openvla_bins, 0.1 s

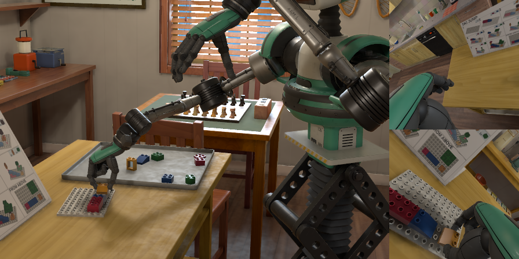R -271 165 1690, -2 96 29, -100 -3 4, 14, tips 16 27 124, 15 68 125, 7 45 63, -10 42 56, -22 42 51. L 20 -114 1177, -2 96 26, 96 -6 27, 96, tips 15 12 123, 21 -106 124, 4 -106 125, -13 -107 122, -28 -104 102. Base. Camera 637, 2 -97 -26

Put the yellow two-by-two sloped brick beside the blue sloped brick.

128 130 129 129 128 128 0 128 129 127 128 127 127 128 128 128 128 128 128 128 128 128 128 128 128 128 128 128 255 128 128 128 128 128 128 128 128 128 128 128 128 128 128 128 128 128 128
